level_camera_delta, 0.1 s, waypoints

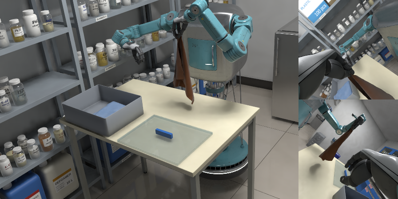R -134 697 1942, 29 87 -39, 52 -49 -70, 29, tips 15 25 124, 21 69 125, 4 69 125. L 99 530 1808, -16 97 19, 71 25 -66, 0, tips 8 -47 123, 21 -44 123, 4 -55 130. Base. Camera 953, -5 44 90, 99 12 0

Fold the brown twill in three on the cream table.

R499511502498501498501t500500500i500499500m500500500 L499499504499512503500t511473487i498515492m501518490 B501499500
